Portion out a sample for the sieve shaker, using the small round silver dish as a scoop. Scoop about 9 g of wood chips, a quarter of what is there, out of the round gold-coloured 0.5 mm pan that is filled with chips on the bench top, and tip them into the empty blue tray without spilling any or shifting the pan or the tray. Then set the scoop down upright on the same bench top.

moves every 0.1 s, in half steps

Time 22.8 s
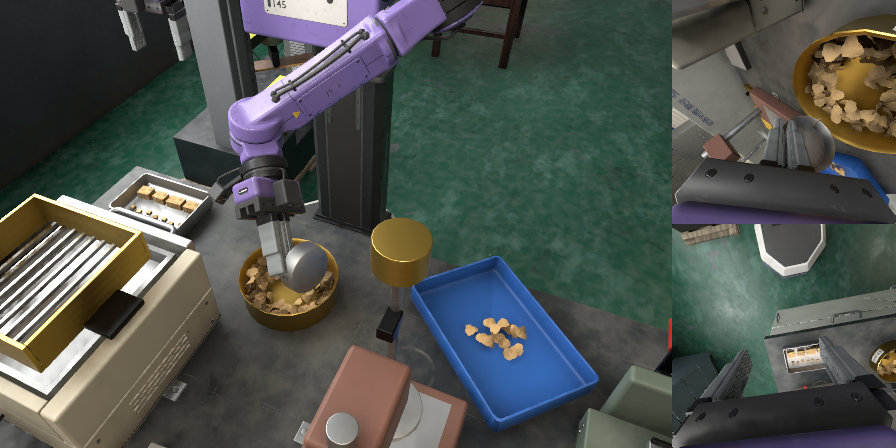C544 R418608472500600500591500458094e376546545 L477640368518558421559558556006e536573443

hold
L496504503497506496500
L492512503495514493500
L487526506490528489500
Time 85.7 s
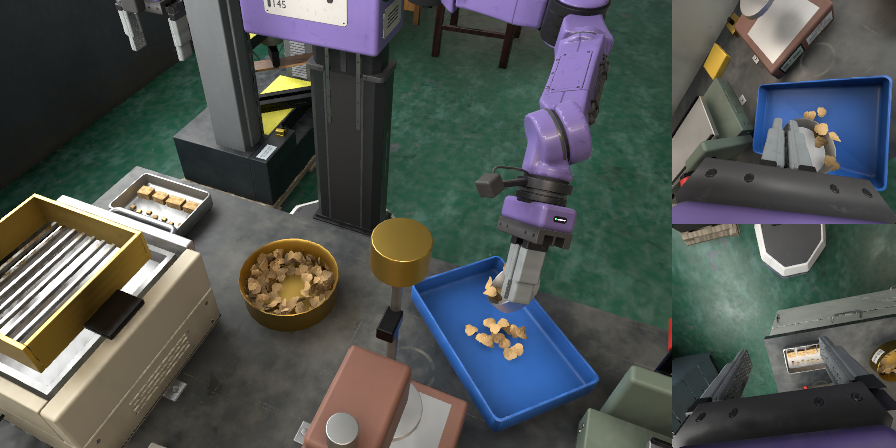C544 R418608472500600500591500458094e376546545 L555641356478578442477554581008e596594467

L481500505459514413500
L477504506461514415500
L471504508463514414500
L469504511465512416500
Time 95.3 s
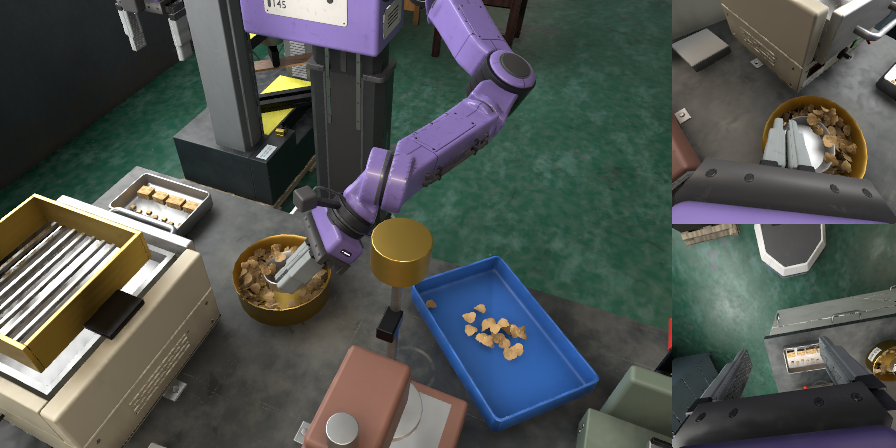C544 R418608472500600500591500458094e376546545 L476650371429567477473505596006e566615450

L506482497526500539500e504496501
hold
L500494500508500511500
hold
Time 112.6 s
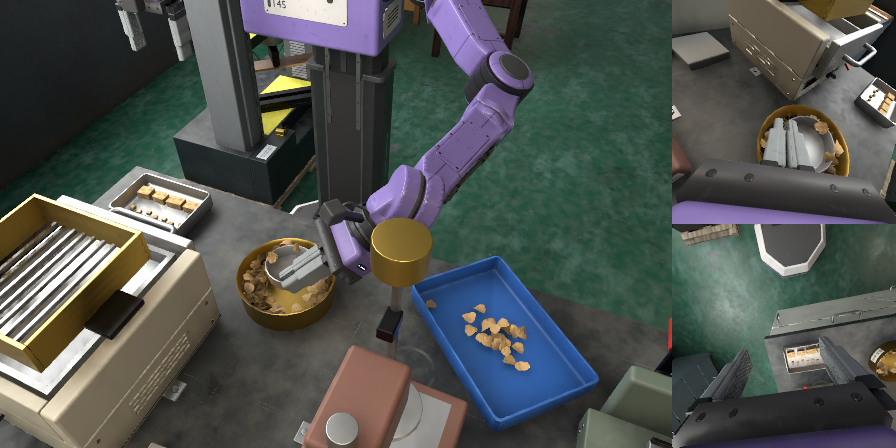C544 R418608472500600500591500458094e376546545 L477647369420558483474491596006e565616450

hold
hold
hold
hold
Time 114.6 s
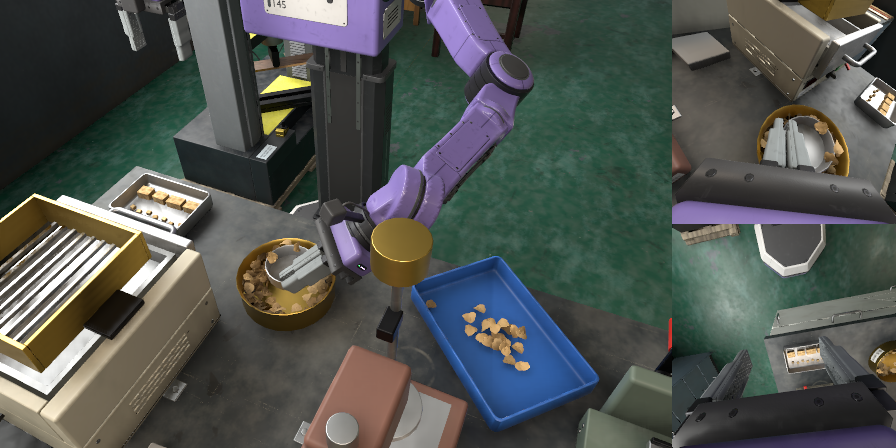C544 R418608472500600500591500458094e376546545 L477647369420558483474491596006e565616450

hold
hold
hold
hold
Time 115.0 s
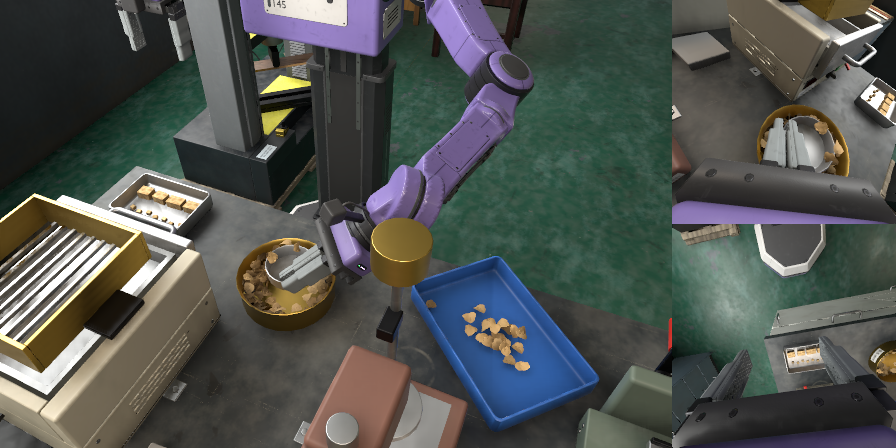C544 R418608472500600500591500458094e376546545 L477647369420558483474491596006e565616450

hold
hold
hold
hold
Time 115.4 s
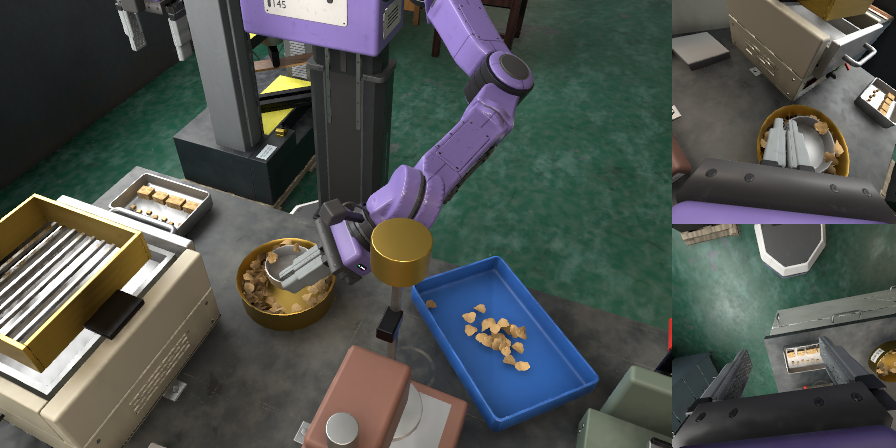C544 R418608472500600500591500458094e376546545 L477647369420558483474491596006e565616450

hold
hold
hold
hold
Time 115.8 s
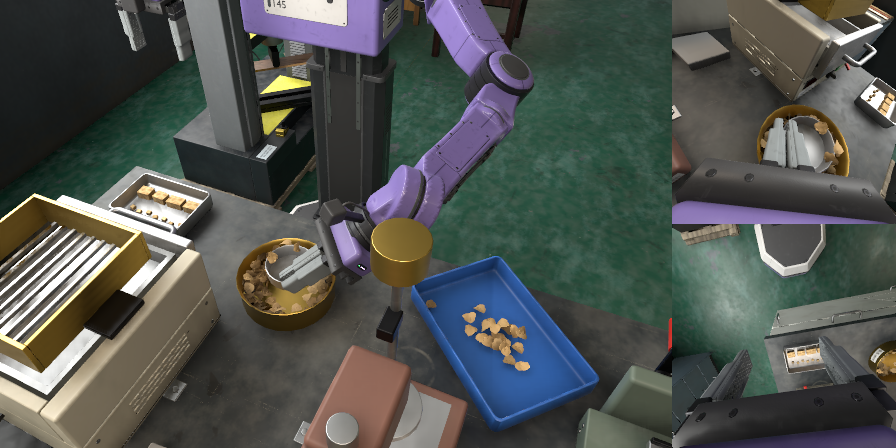C544 R418608472500600500591500458094e376546545 L477647369420558483474491596006e565616450

hold
hold
hold
hold
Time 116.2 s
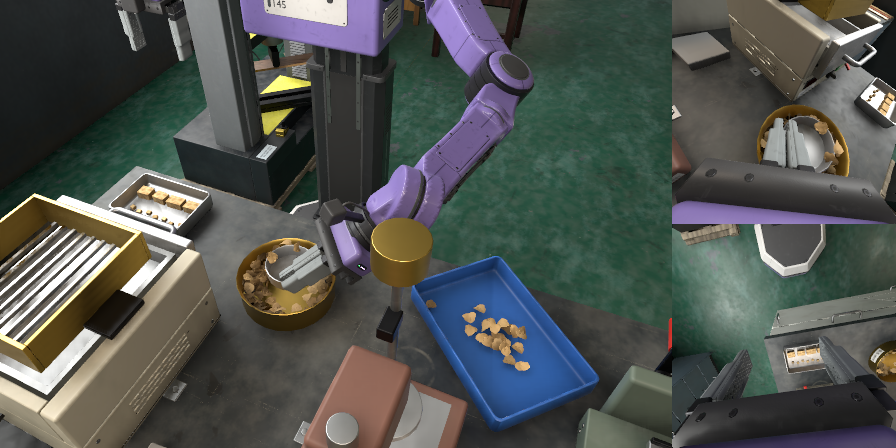C544 R418608472500600500591500458094e376546545 L477647369420558483474491596006e565616450

hold
hold
hold
hold
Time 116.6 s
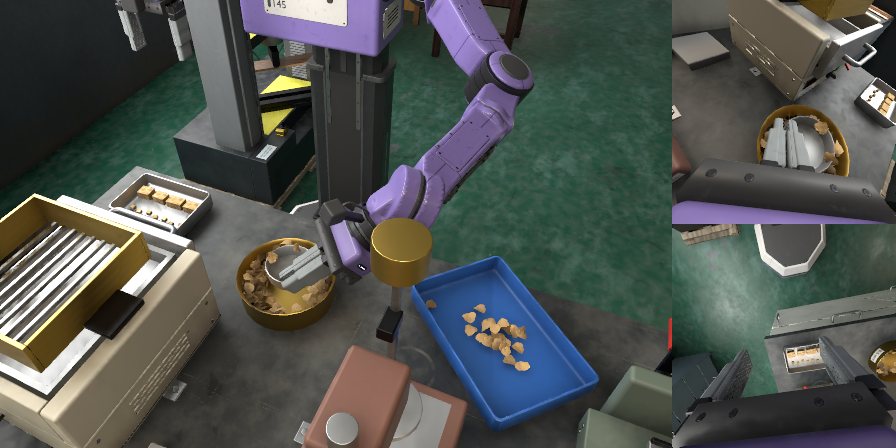C544 R418608472500600500591500458094e376546545 L477647369420558483474491596006e565616450

hold
hold
hold
hold
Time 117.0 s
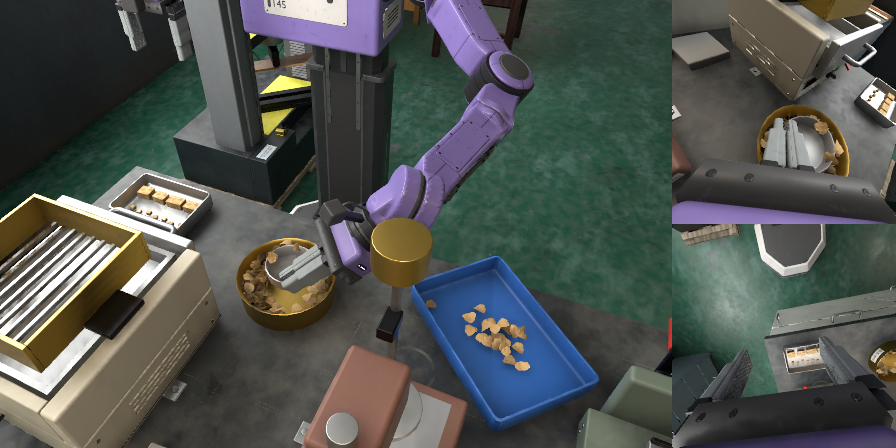C544 R418608472500600500591500458094e376546545 L477647369420558483474491596006e565616450

hold
hold
hold
hold
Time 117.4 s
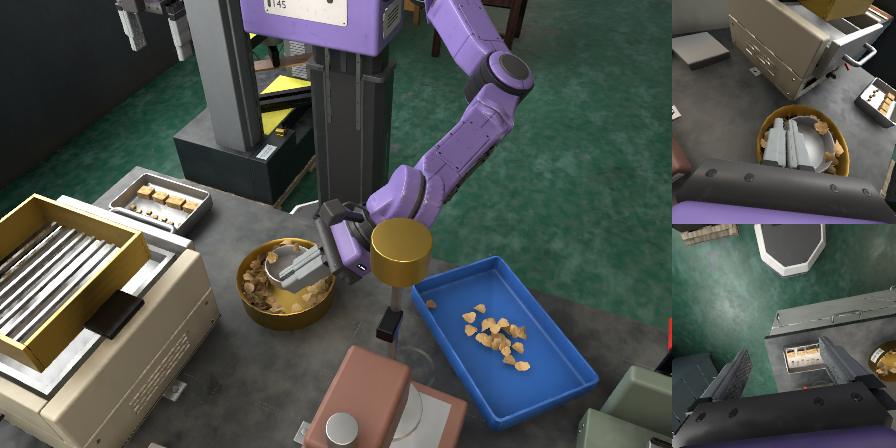C544 R418608472500600500591500458094e376546545 L477647369420558483474491596006e565616450

hold
hold
hold
hold
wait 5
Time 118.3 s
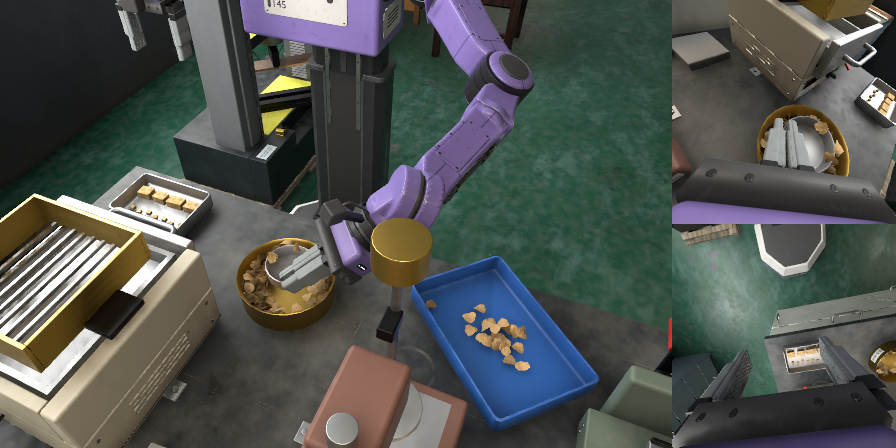C544 R418608472500600500591500458094e376546545 L477647369420558483474491596006e565616450

hold
hold
hold
hold
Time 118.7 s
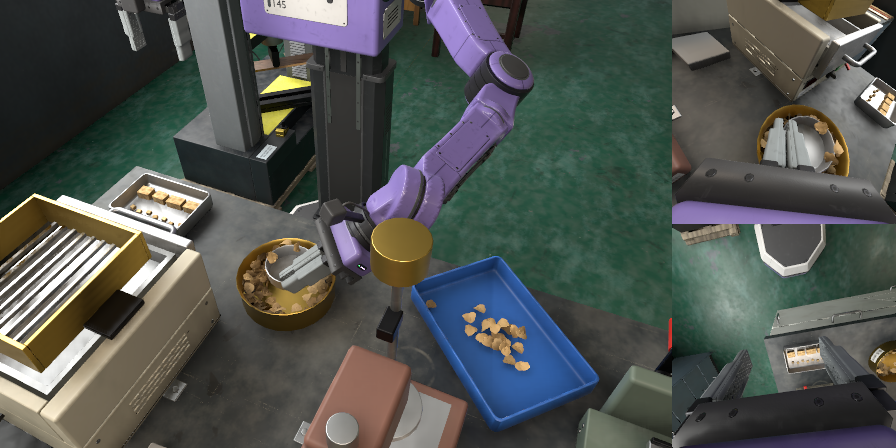C544 R418608472500600500591500458094e376546545 L477647369420558483474491596006e565616450

hold
hold
hold
hold
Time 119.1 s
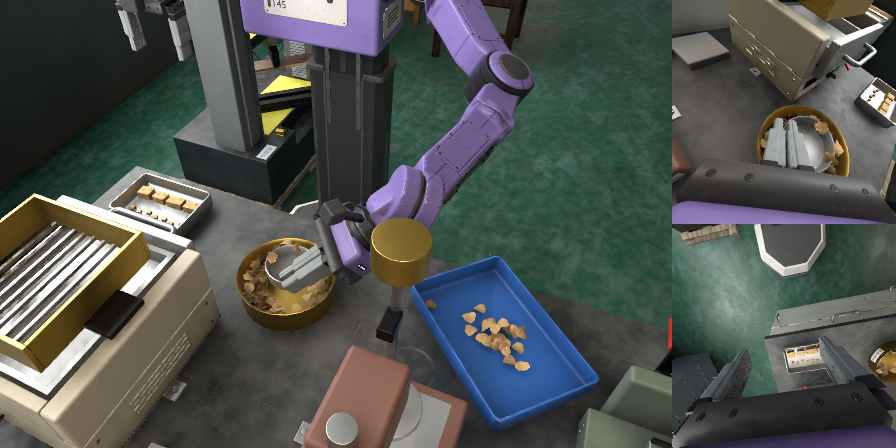C544 R418608472500600500591500458094e376546545 L477647369420558483474491596006e565616450

hold
hold
hold
hold
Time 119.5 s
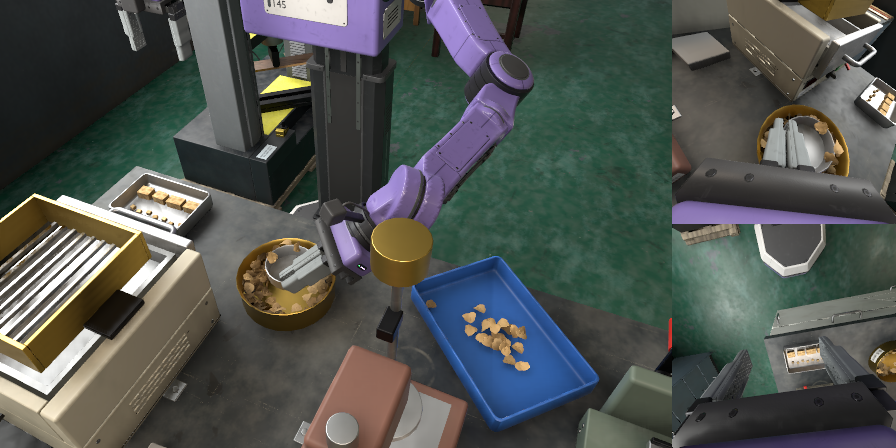C544 R418608472500600500591500458094e376546545 L477647369420558483474491596006e565616450

hold
hold
hold
hold
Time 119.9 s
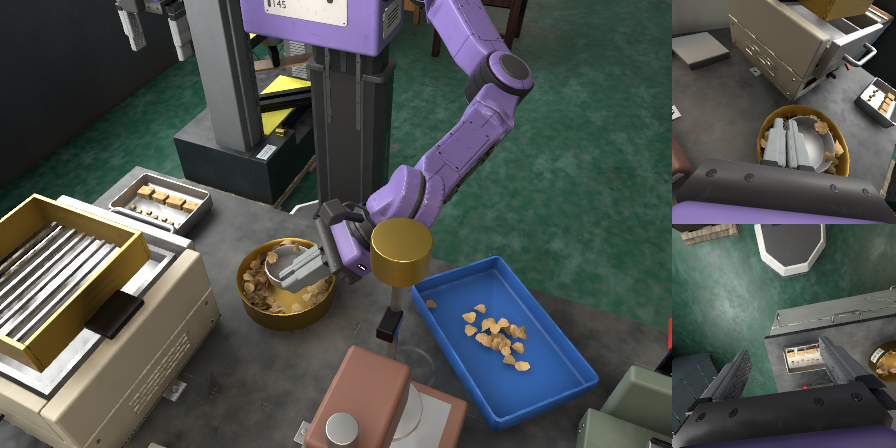C544 R418608472500600500591500458094e376546545 L477647369420558483474491596006e565616450

hold
hold
hold
hold
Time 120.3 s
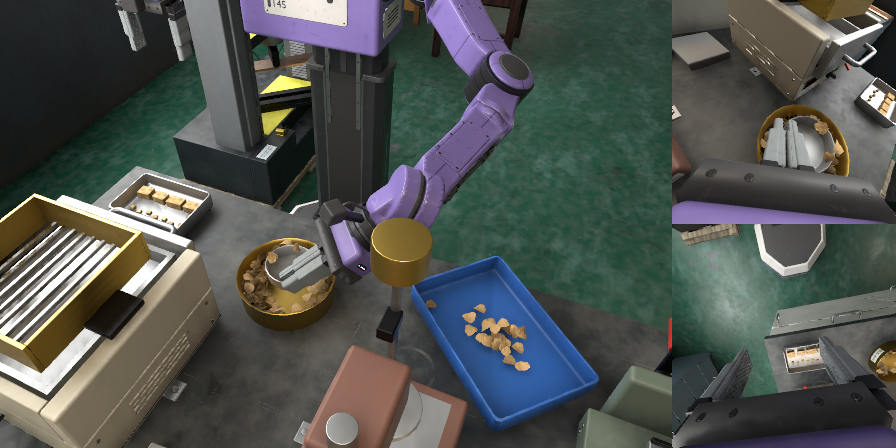C544 R418608472500600500591500458094e376546545 L477647369420558483474491596006e565616450

hold
hold
hold
hold
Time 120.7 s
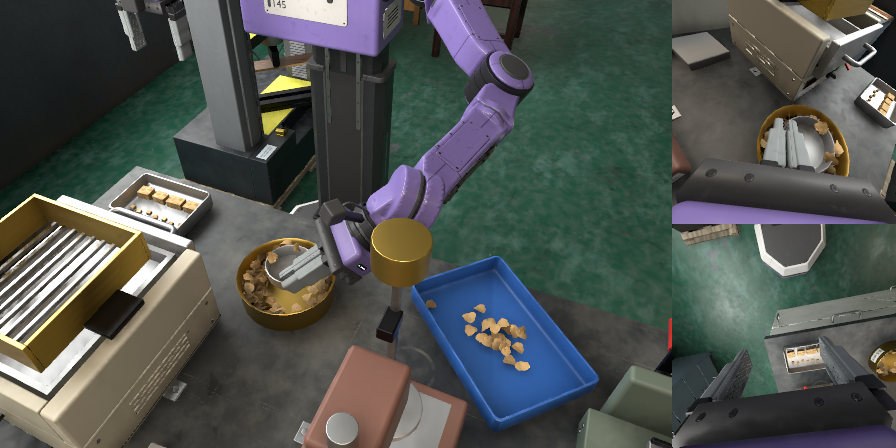C544 R418608472500600500591500458094e376546545 L477647369420558483474491596006e565616450

hold
hold
hold
hold
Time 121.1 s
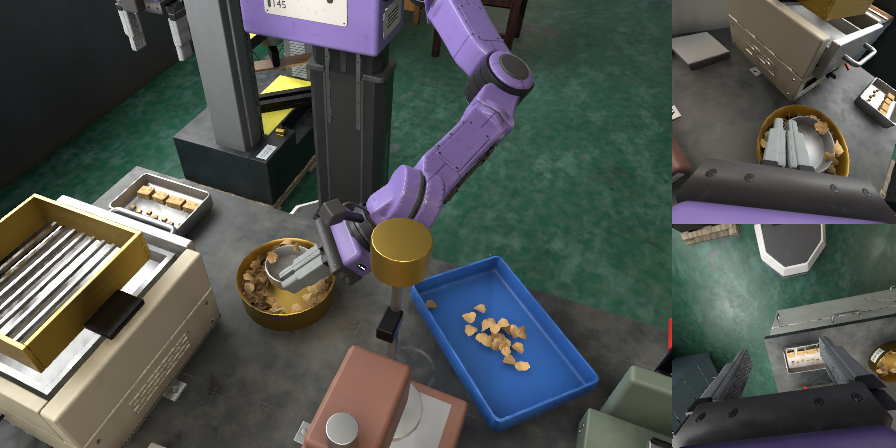C544 R418608472500600500591500458094e376546545 L477647369420558483474491596006e565616450

hold
hold
hold
hold
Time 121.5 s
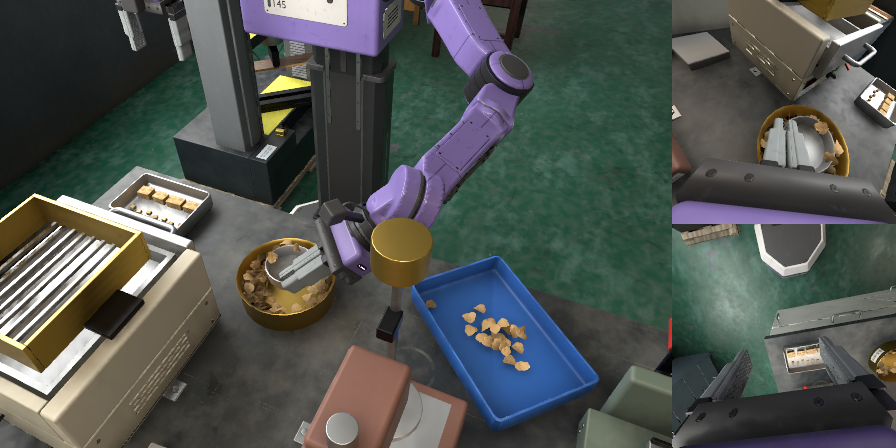C544 R418608472500600500591500458094e376546545 L477647369420558483474491596006e565616450

hold
hold
hold
hold
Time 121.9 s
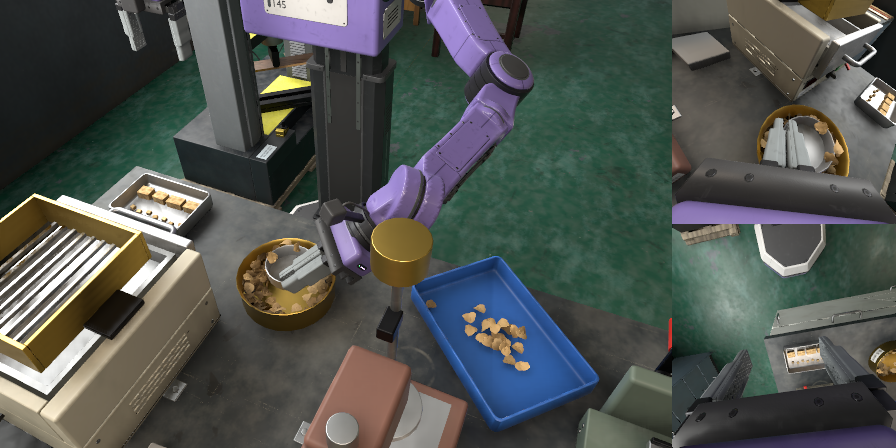C544 R418608472500600500591500458094e376546545 L477647369420558483474491596006e565616450

hold
hold
hold
hold
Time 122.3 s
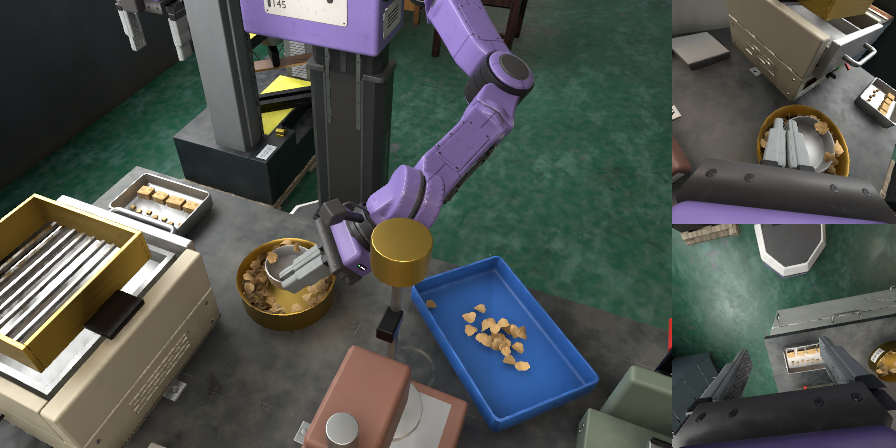C544 R418608472500600500591500458094e376546545 L477647369420558483474491596006e565616450

hold
hold
hold
hold
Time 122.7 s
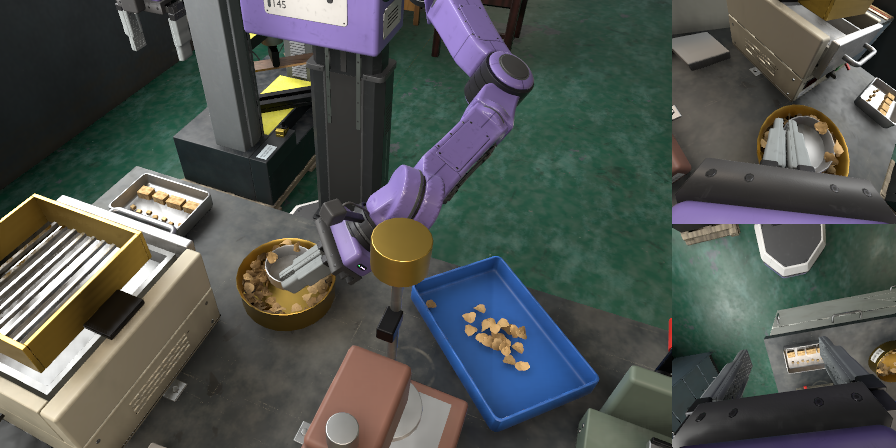C544 R418608472500600500591500458094e376546545 L477647369420558483474491596006e565616450

hold
hold
hold
hold
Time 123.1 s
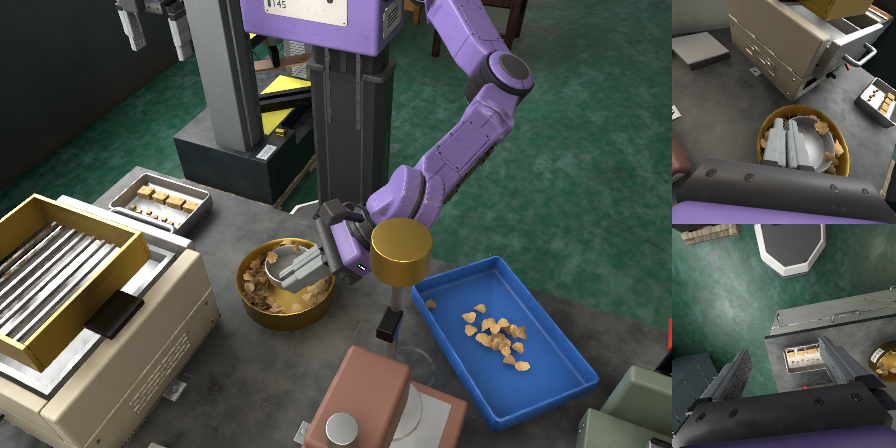C544 R418608472500600500591500458094e376546545 L477647369420558483474491596006e565616450

hold
hold
hold
hold
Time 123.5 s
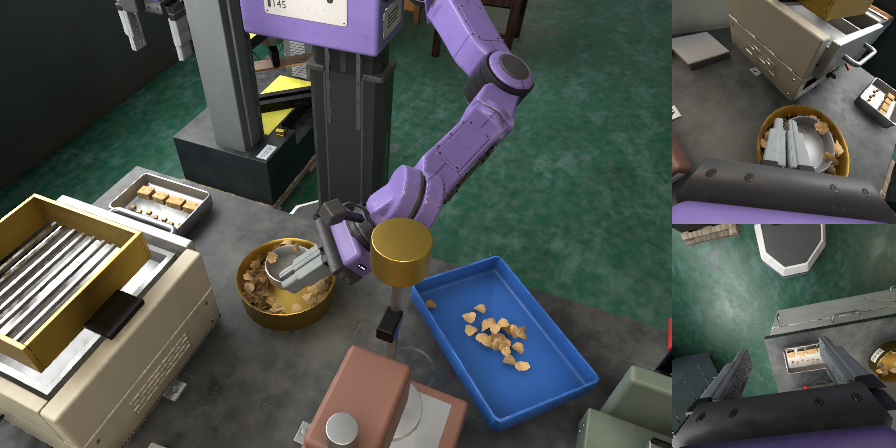C544 R418608472500600500591500458094e376546545 L477647369420558483474491596006e565616450

hold
hold
hold
hold
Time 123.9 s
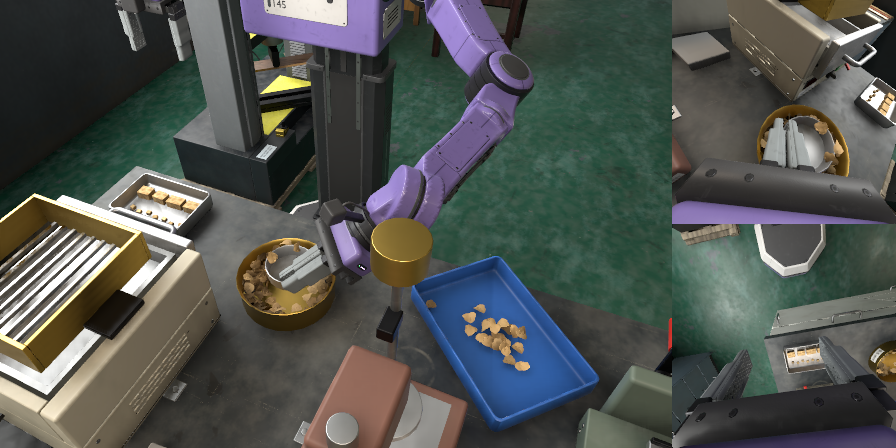C544 R418608472500600500591500458094e376546545 L477647369420558483474491596006e565616450

hold
hold
hold
hold
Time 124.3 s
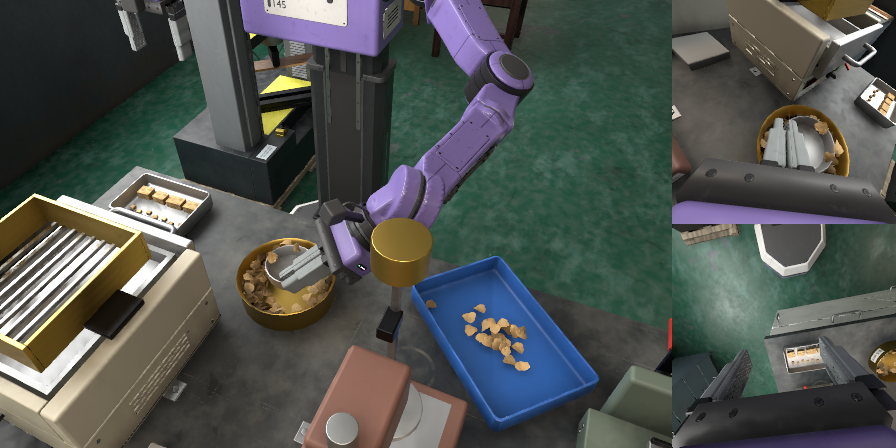C544 R418608472500600500591500458094e376546545 L477647369420558483474491596006e565616450

hold
hold
hold
hold
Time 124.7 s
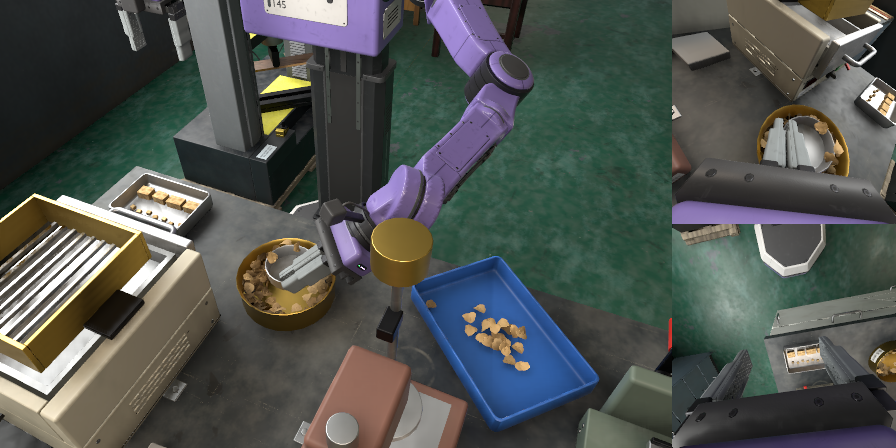C544 R418608472500600500591500458094e376546545 L477647369420558483474491596006e565616450

hold
hold
hold
hold
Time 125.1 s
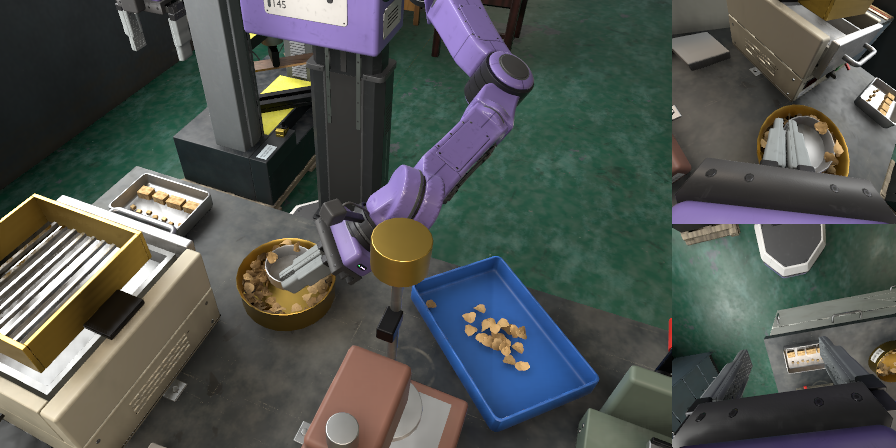C544 R418608472500600500591500458094e376546545 L477647369420558483474491596006e565616450

hold
hold
hold
hold
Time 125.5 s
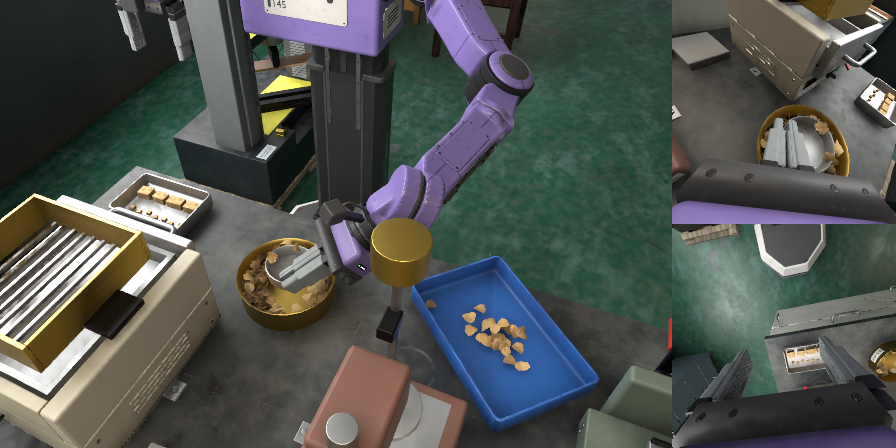C544 R418608472500600500591500458094e376546545 L477647369420558483474491596006e565616450

hold
hold
hold
hold
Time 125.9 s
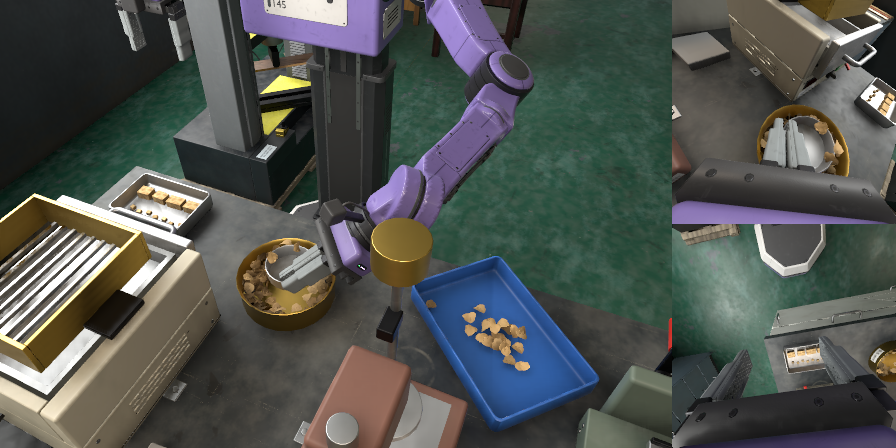C544 R418608472500600500591500458094e376546545 L477647369420558483474491596006e565616450

hold
hold
hold
hold
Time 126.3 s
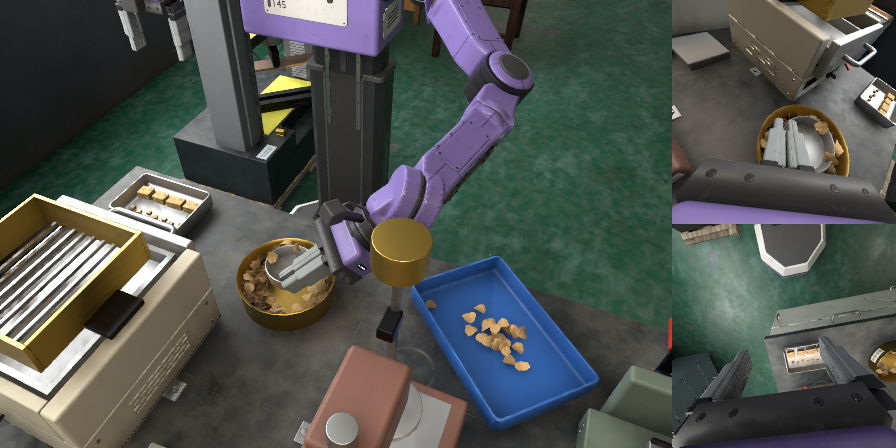C544 R418608472500600500591500458094e376546545 L477647369420558483474491596006e565616450

hold
hold
hold
hold
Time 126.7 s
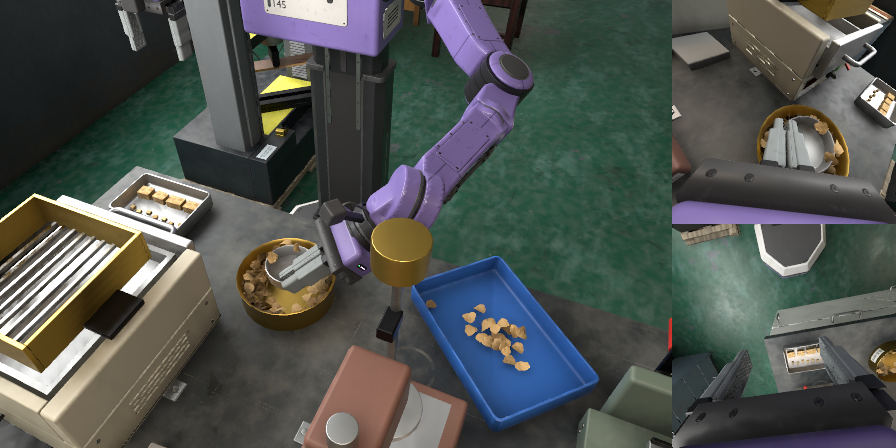C544 R418608472500600500591500458094e376546545 L477647369420558483474491596006e565616450

hold
hold
hold
hold
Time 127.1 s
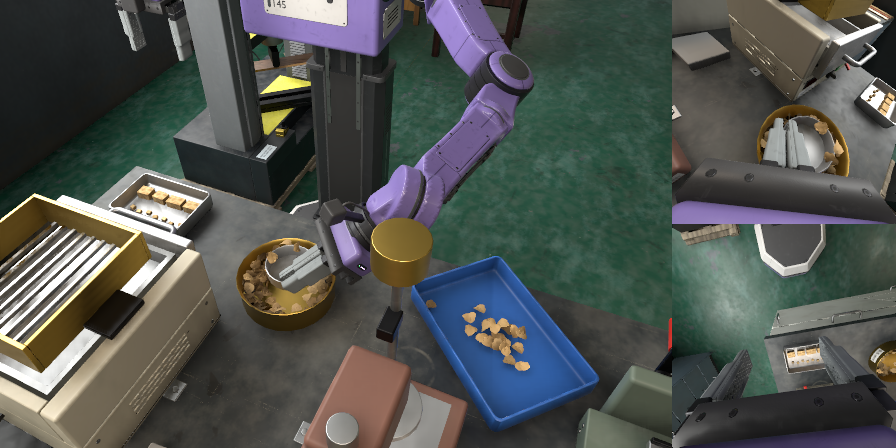C544 R418608472500600500591500458094e376546545 L477647369420558483474491596006e565616450

hold
hold
hold
hold
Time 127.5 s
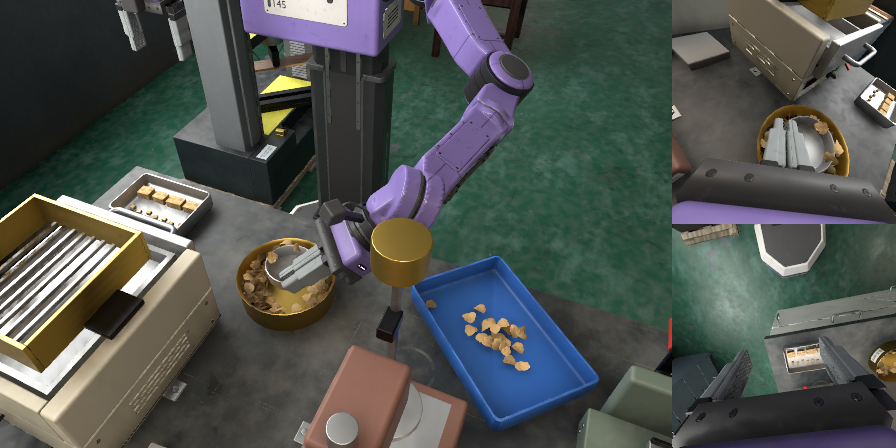C544 R418608472500600500591500458094e376546545 L477647369420558483474491596006e565616450

hold
hold
hold
hold
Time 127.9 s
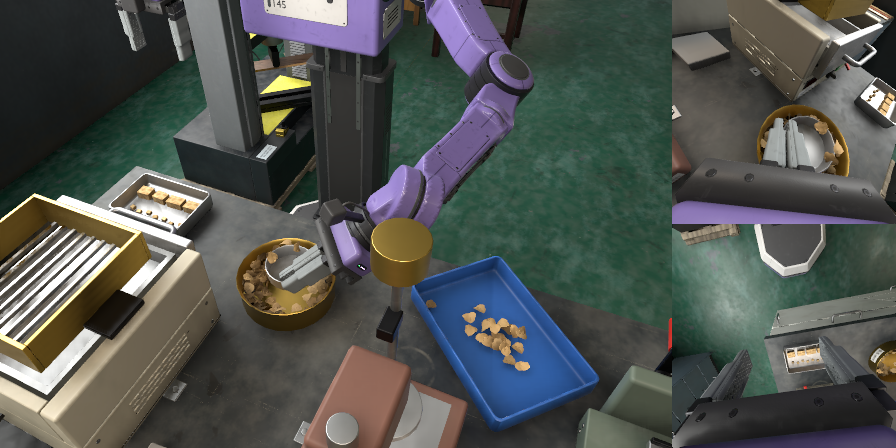C544 R418608472500600500591500458094e376546545 L477647369420558483474491596006e565616450

hold
hold
hold
hold
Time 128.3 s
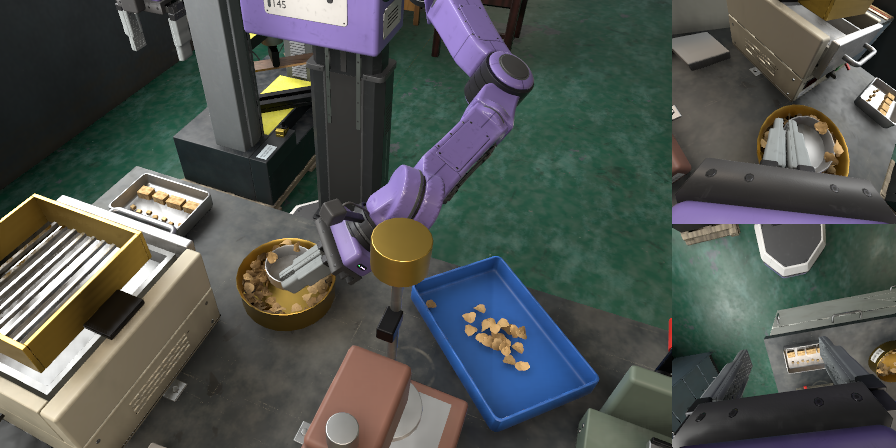C544 R418608472500600500591500458094e376546545 L477647369420558483474491596006e565616450

hold
hold
hold
hold
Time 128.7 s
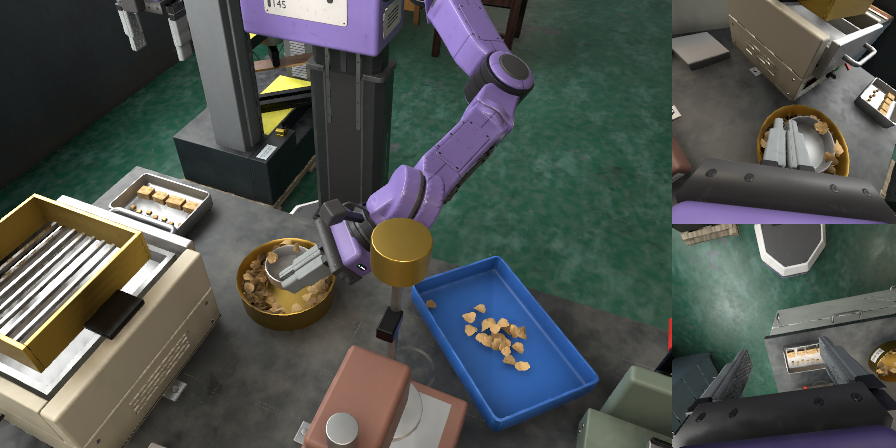C544 R418608472500600500591500458094e376546545 L477647369420558483474491596006e565616450

hold
hold
hold
hold
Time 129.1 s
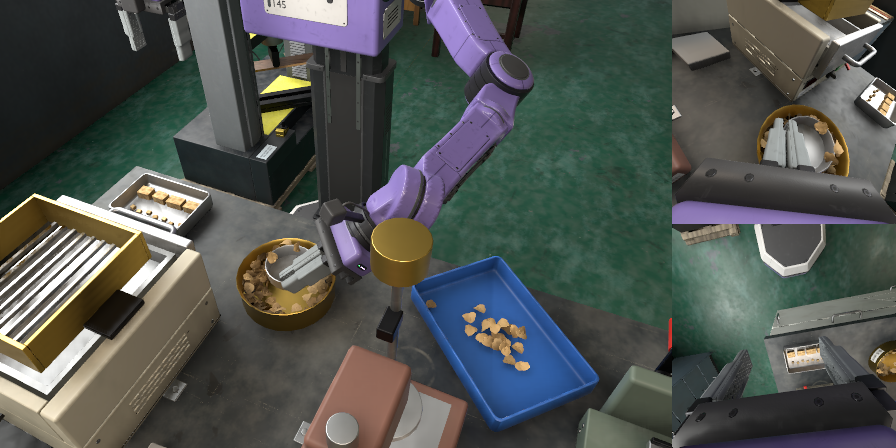C544 R418608472500600500591500458094e376546545 L477647369420558483474491596006e565616450

hold
hold
hold
hold
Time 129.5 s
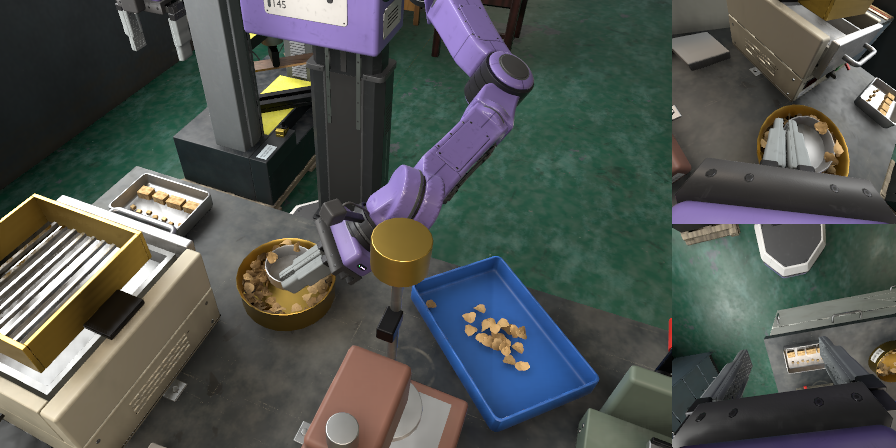C544 R418608472500600500591500458094e376546545 L477647369420558483474491596006e565616450

hold
hold
hold
hold
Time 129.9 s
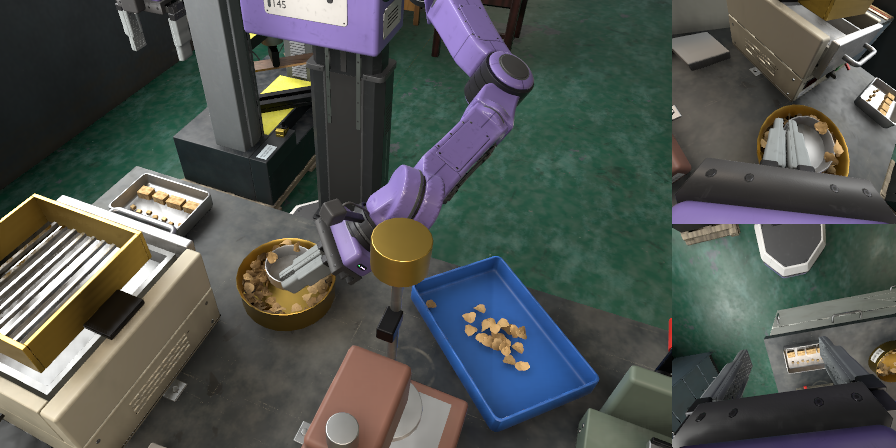C544 R418608472500600500591500458094e376546545 L477647369420558483474491596006e565616450

hold
hold
hold
hold
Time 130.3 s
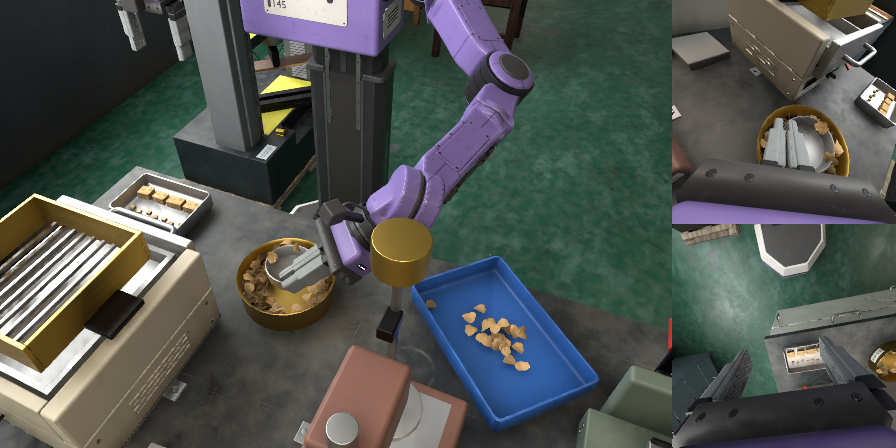C544 R418608472500600500591500458094e376546545 L477647369420558483474491596006e565616450

hold
hold
hold
hold
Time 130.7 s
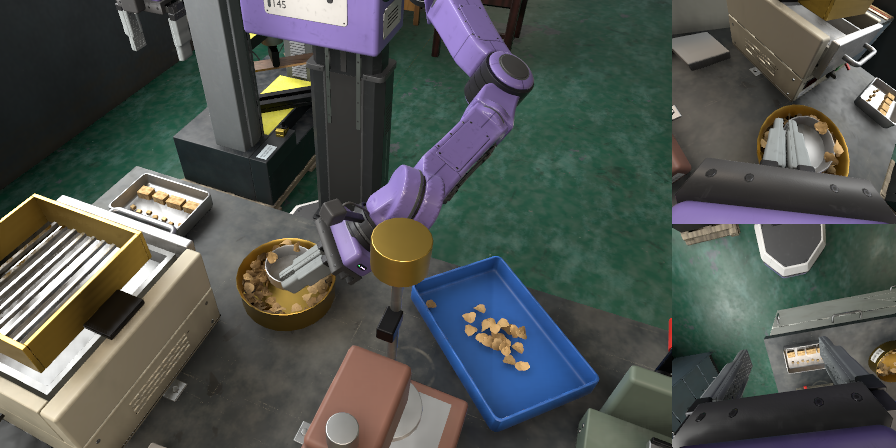C544 R418608472500600500591500458094e376546545 L477647369420558483474491596006e565616450

hold
hold
hold
hold
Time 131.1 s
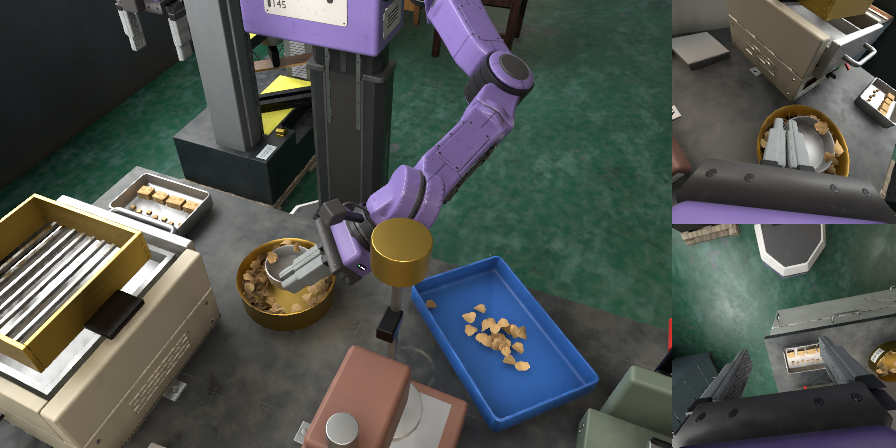C544 R418608472500600500591500458094e376546545 L477647369420558483474491596006e565616450

hold
hold
hold
hold
